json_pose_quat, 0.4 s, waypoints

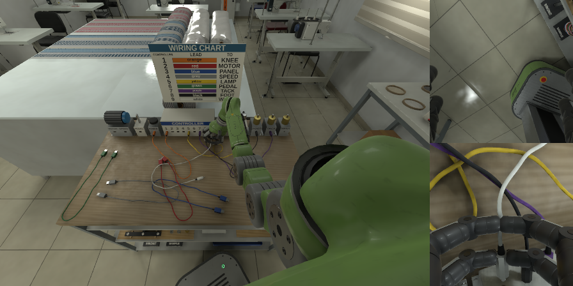R 626 -313 30, 18 35 -92, 47 79 39, 0, tips 19 -6 130, 18 5 130, -18 11 129, -18 -11 129. L 299 499 26, 0 0 -100, 38 -93 0, 126, tips 18 74 147, 18 -74 147, -18 -74 147, -18 74 147. Base. Head -30 50. Camera 100 -38 718, 56 -32 -76, -50 -87 0
{"right": {"position": [0.626, -0.313, 0.030], "rotation": [0.043, 0.259, 0.945, 0.195], "gripper": 0.000, "thumb": [0.019, -0.006, 0.130], "index": [0.018, 0.005, 0.130], "middle": [-0.018, 0.011, 0.129], "ring": [-0.018, -0.011, 0.129]}, "left": {"position": [0.299, 0.499, 0.026], "rotation": [0.001, -0.981, -0.193, 0.001], "gripper": 0.126, "thumb": [0.018, 0.074, 0.147], "index": [0.018, -0.074, 0.147], "middle": [-0.018, -0.074, 0.147], "ring": [-0.018, 0.074, 0.147]}, "base": [0.000, 0.000, 0.000], "head": [-0.524, 0.868]}

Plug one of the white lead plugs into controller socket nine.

{"right": {"position": [0.637, -0.319, 0.030], "rotation": [0.038, 0.265, 0.941, 0.207], "gripper": 0.001, "thumb": [0.019, 0.009, 0.118], "index": [0.018, -0.019, 0.110], "middle": [-0.018, -0.011, 0.113], "ring": [-0.018, 0.012, 0.113]}}
